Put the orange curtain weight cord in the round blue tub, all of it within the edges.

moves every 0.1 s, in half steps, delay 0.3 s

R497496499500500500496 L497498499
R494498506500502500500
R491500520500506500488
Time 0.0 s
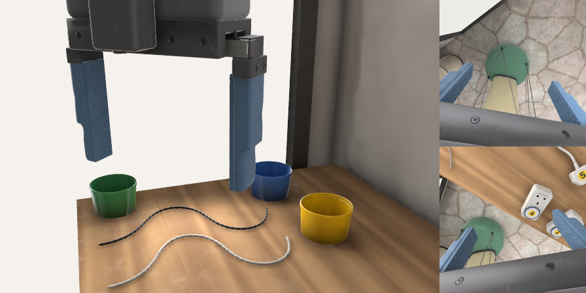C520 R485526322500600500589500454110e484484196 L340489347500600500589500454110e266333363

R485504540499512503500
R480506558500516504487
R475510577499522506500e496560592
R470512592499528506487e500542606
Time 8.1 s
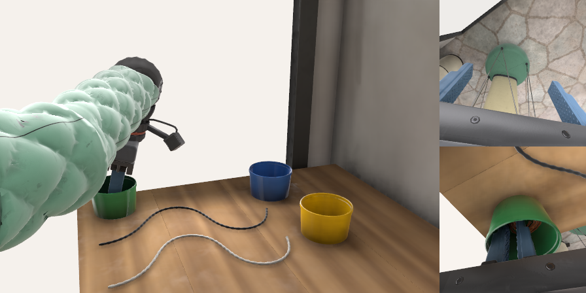C520 R449584422475597498510500400012e449522297 L340489347500600500589500454110e267332362

hold
hold
R498498497
R500488496
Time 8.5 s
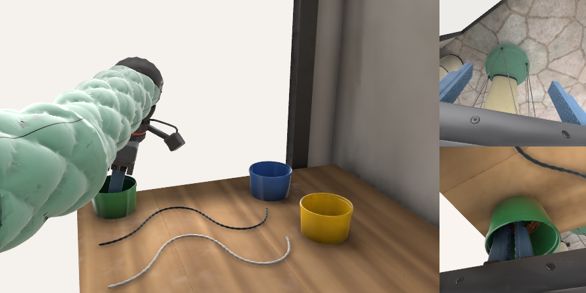C520 R449584422475597498510500400008e449522297 L340489347500600500589500454110e267332362

R500470493
R500452493
R500440493e504488510
R502436492
R500428493
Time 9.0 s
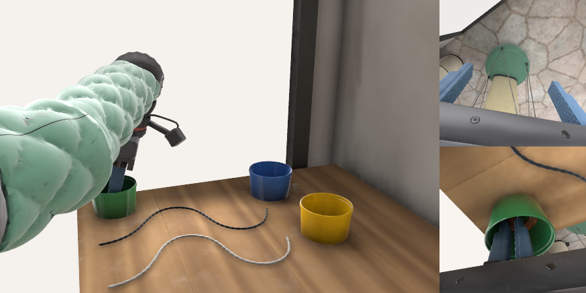C520 R449579421475597498510500400008e451521296 L340489347500600500589500454110e267332362

R501416494
R499410498
R497404499e507472522
R497412499
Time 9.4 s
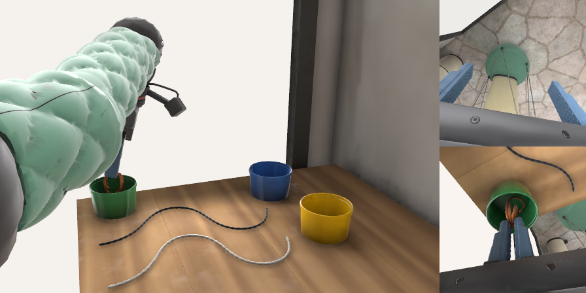C520 R450564420475597498510500400008e455517294 L340489347500600500589500454110e266332362

R497424499
R499442498
R496456498e504476518
R496474498e503480517
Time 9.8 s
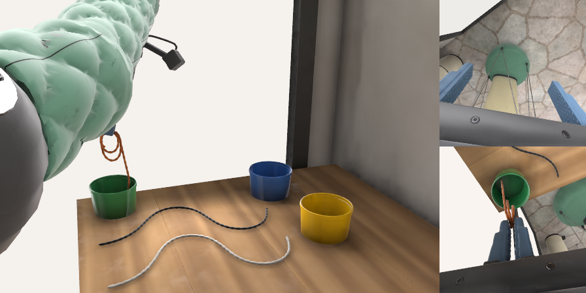C520 R450546420475597498510500400008e458512295 L340489347500600500589500454110e266332362

Re501486516
R497494499
hold
hold
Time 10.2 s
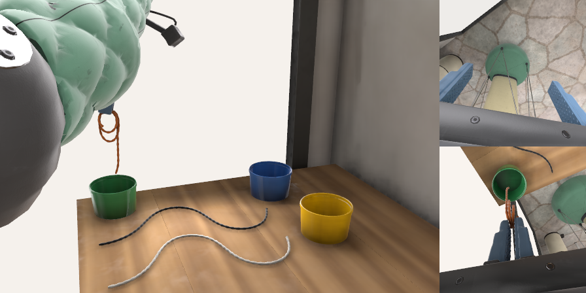C520 R450541420475597497510500400008e460508296 L340489347500600500589500454110e266332362

hold
hold
R508496502501500497500
R524496504501502494500
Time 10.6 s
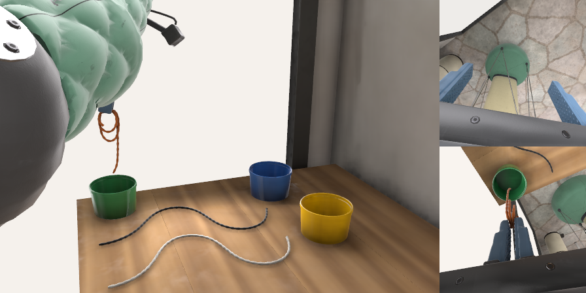C520 R450541420475597498510500400008e460508296 L340489347500600500589500454110e266332362

R543496508505502492500
R560498512508500490500
R578498515510500486500
R596496518513502483500
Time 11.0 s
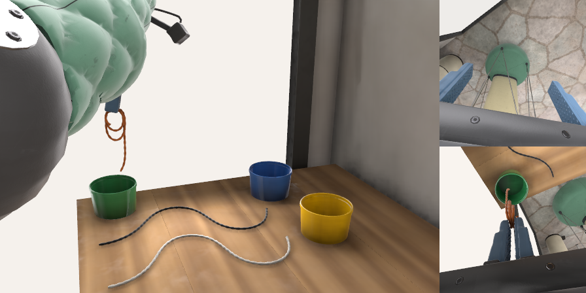C520 R455541421478598499509501400008e461506296 L340489347500600500589500454110e266332362

R605494521514502482500e502476515
R611496522516502480500e500478519
R612496524515502479500e499474522
R616494524515502479500
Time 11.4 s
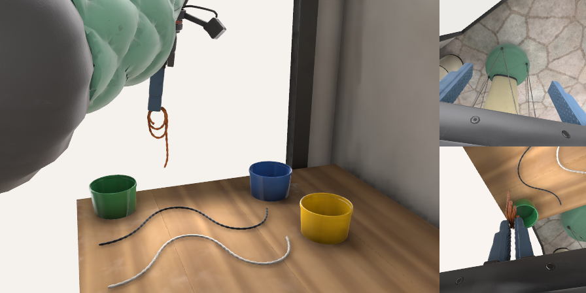C520 R476541425489599508509509401008e464501296 L340489347500600500589500454110e266332362

R608494522516502480500
R603494518514502482500
R588494516513502483500
R570492513510502486500
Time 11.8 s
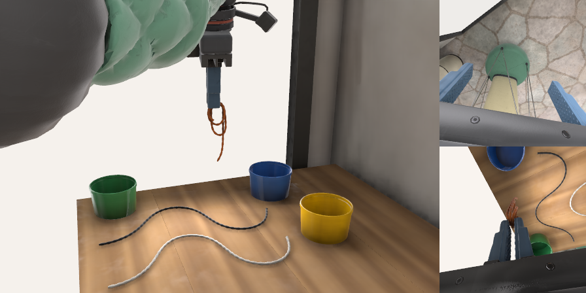C520 R500541431502598518509518402007e466496297 L340489347500600500589500454110e266332362

R546494509508502490500
R529494505505500492500
R513494501
R503494501
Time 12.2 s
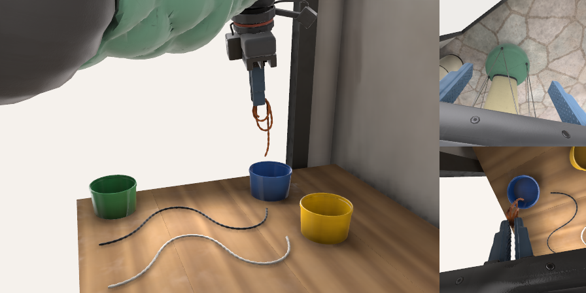C520 R516541434512596525510524403007e467492300 L340489347500600500589500454110e266332362

hold
hold
hold
hold
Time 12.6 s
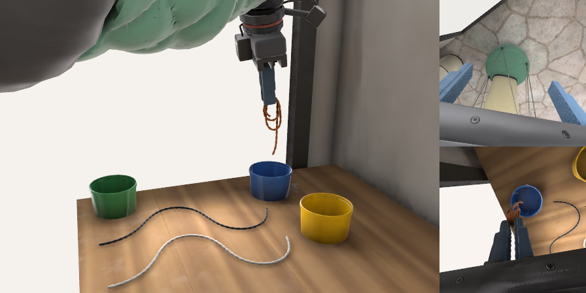C520 R518541434513596526511524404007e467491300 L340489347500600500589500454110e266332362

hold
R496494498
hold
hold
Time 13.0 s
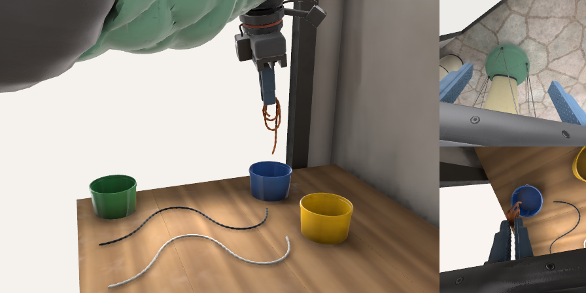C520 R518541434513596526511524404007e467491300 L340489347500600500589500454110e266332362

R496496498
hold
hold
hold
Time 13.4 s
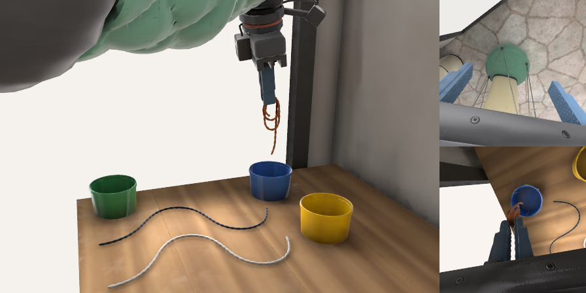C520 R518541434513596526511524404007e467491300 L340489347500600500589500454110e266332362

R496506498
R495518496
R495536496
R496550498e470522528
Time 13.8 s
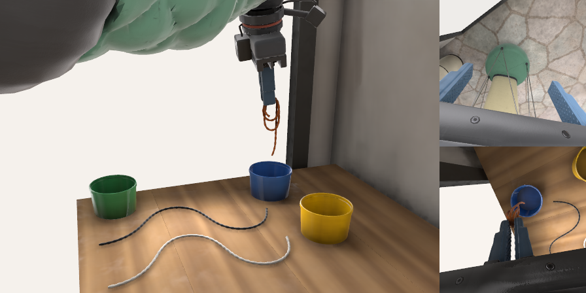C520 R518541434513596526511524404007e467491300 L340489347500600500589500454110e266332362

R496560498
R494566499
R498564497
R498564497
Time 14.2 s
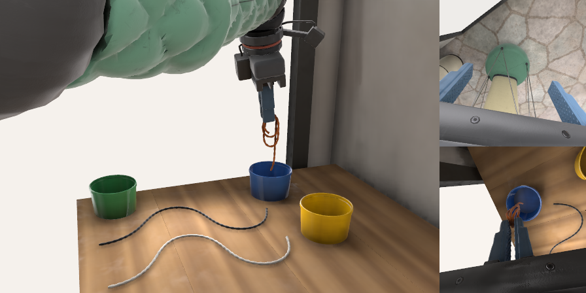C520 R518552434513596526511524404007e464496301 L340489347500600500589500454110e266332362

R499562498
R498554501
R504546502
R507540503
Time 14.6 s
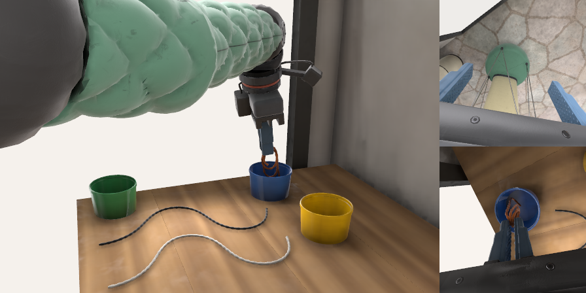C520 R518567434513596526511524404007e460500303 L340489347500600500589500454110e266332362

R504530502
R502520499
R499508498
hold
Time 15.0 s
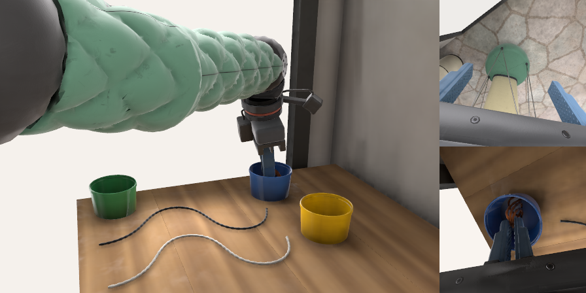C520 R520577435513596526511524404007e456501308 L340489347500600500589500454110e266332362

hold
hold
hold
R496494498502500499513
hold
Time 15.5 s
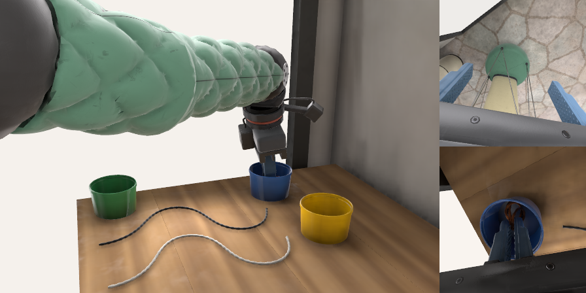C520 R520579435513596526511524404007e455501309 L340489347500600500589500454110e266332362

hold
hold
R495486496
R494474494
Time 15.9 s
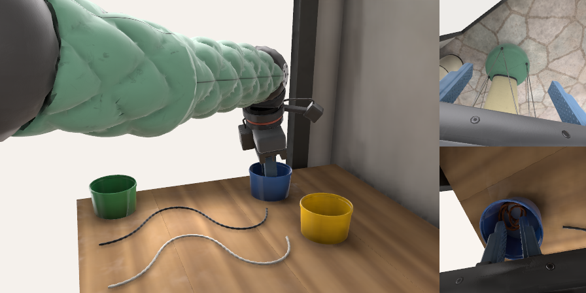C520 R520579435513596526511525404020e456501308 L340489347500600500589500454110e266332362

R495456492500502500503
R493434488
R488416481500500500524e516490485
R480400475e523492476
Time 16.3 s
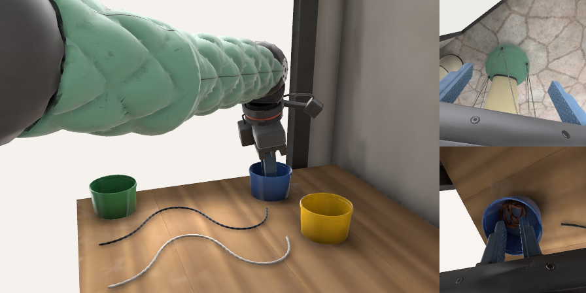C520 R520575434514596526510525404020e458501306 L340489347500600500589500454110e266332362

R476402473500500500519
R476412473
R479430478498500501508
R483452485
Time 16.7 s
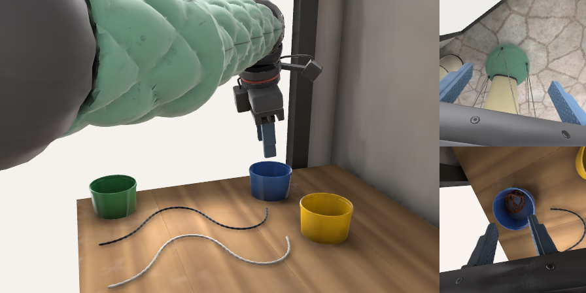C520 R517556430514595526511525404062e466500295 L340489347500600500589500454110e266332362

R487472491
R493486497
hold
hold
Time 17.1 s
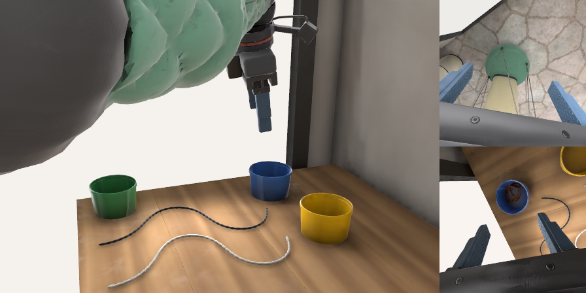C520 R513545426514596526510524404070e470497290 L340489347500600500589500454110e266332362

hold
hold
R496496498
hold
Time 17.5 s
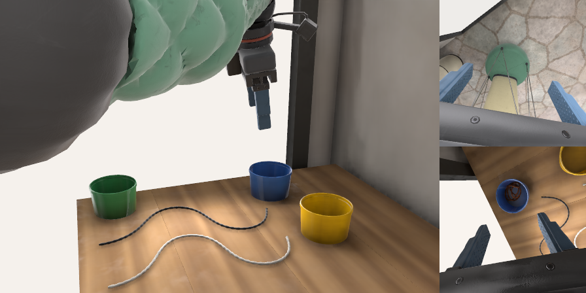C520 R514545426514596526510524404070e470497290 L340489347500600500589500454110e266332362

hold
hold
hold
hold
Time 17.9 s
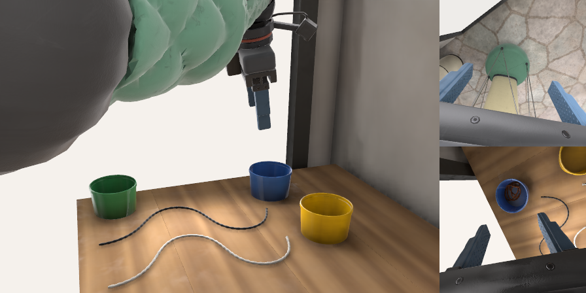C520 R513545426514596526510524404070e470497290 L340489347500600500589500454110e266332362

hold
hold
hold
hold
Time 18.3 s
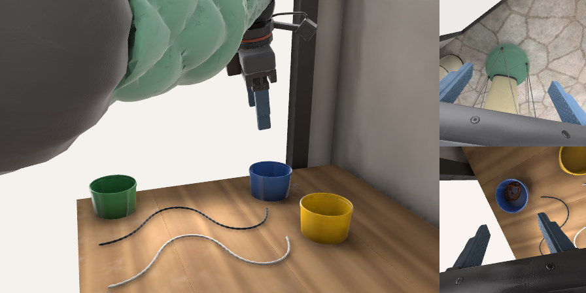C520 R513545426514596526510524404070e470497290 L340489347500600500589500454110e266332362

done
